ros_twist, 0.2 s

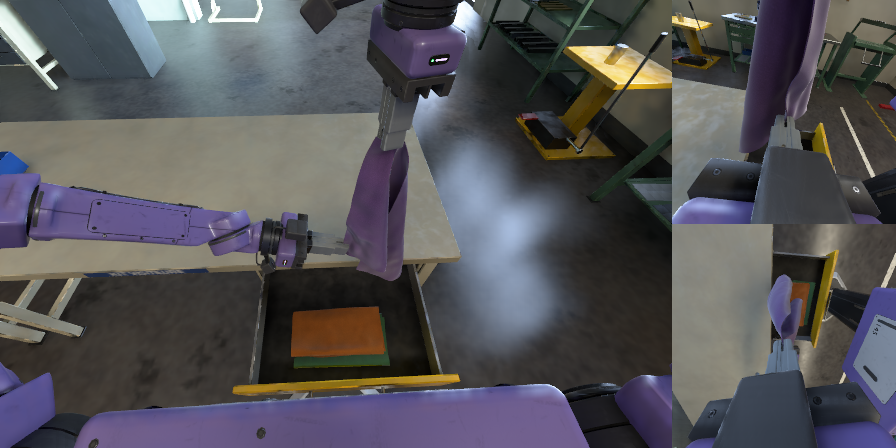R 400 -88 1273, 0 1 -100, -97 -24 0, 2. L 383 -27 1034, -1 -95 -30, -100 1 0, 2. Base. Head -3 54. Camera 123 -3 1474, 58 -3 -81, -5 -100 0

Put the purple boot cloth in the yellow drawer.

right_twist: {linear: {x: -0.025, y: -0.042, z: -0.017}, angular: {x: 0.41, y: 0.00, z: -0.12}}
right_gripper: {position: 0.000}
left_twist: {linear: {x: 0.005, y: 0.063, z: 0.033}, angular: {x: 0.39, y: 0.02, z: 0.00}}
left_gripper: {position: 0.000}
cmd_vel: {linear: {x: 0.000, y: 0.000}, angular: {z: 0.00}}
head: {pan: 0.00, tilt: 0.00}
